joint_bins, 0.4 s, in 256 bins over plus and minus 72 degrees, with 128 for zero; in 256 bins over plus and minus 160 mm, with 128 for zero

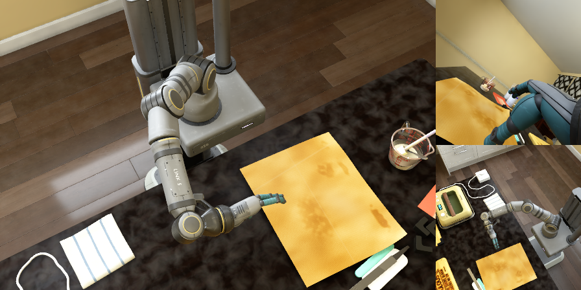R joints 52 55 43 63 -141 -91 82, 525 -49 135, 0 62 -78, 21 76 61, 81, tips 13 -11 103, 18 89 104, 3 90 105. Torso joints 531. Camera 939 -372 1217, -49 24 -84, 48 87 -3

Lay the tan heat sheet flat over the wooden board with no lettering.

128 128 128 128 128 128 128 255 128 128 128 128 128 128 128 128 128 128
